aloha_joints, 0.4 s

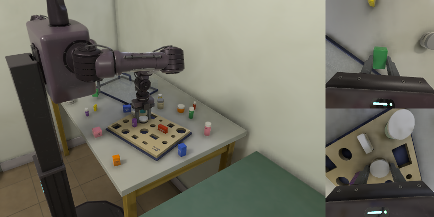R joints 88 18 -116 104 -65 -8 90, 381 -42 39, 0 0 -100, 100 -9 0, 56. L joints 93 96 -121 127 -67 -17 -7, 278 373 62, 0 0 -100, -81 58 0, 34. Torso joints 932. Base. Camera -174 -1019 771, 49 71 -51, 83 -56 2
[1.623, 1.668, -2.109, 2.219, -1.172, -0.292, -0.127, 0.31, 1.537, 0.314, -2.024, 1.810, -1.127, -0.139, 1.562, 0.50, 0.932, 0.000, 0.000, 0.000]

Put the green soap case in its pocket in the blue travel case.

[1.632, 1.296, -2.049, 2.270, -1.231, -0.254, 0.509, 0.27, 1.562, 0.336, -1.985, 1.850, -1.171, -0.122, 1.581, 0.50, 0.933, 0.000, 0.000, 0.000]
